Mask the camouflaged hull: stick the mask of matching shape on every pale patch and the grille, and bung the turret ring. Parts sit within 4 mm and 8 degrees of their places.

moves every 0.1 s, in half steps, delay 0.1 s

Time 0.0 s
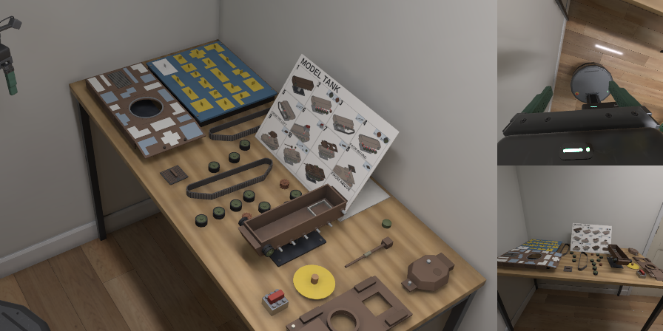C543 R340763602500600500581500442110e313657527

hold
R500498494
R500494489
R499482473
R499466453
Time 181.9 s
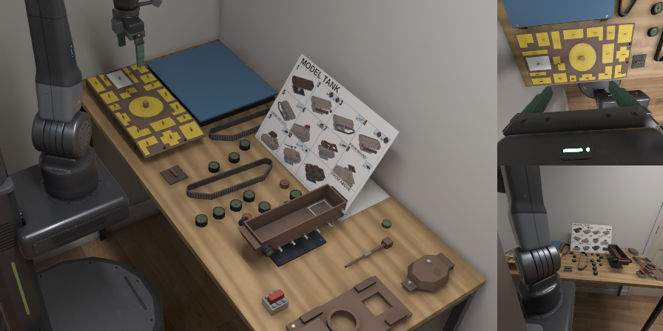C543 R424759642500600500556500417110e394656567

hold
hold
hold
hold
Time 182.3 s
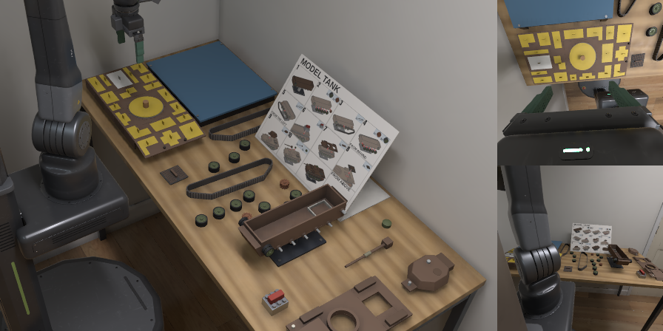C543 R424758643500600500555500417110e394656567

hold
hold
hold
hold
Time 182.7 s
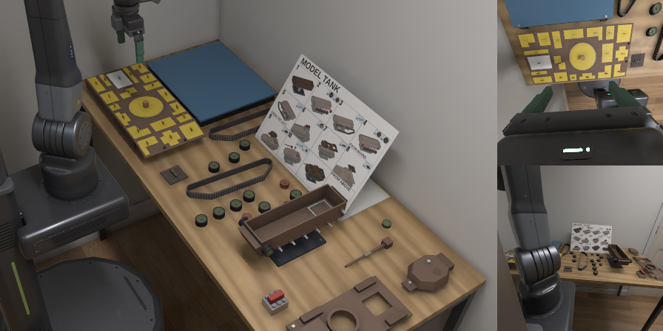C543 R424758643500600500555500417110e394656567

hold
hold
hold
hold
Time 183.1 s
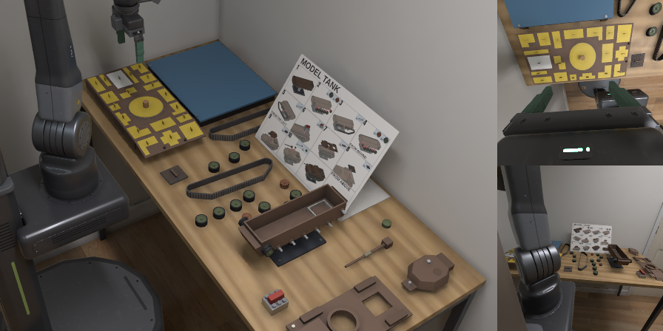C543 R424758643500600500555500417110e394656567

done
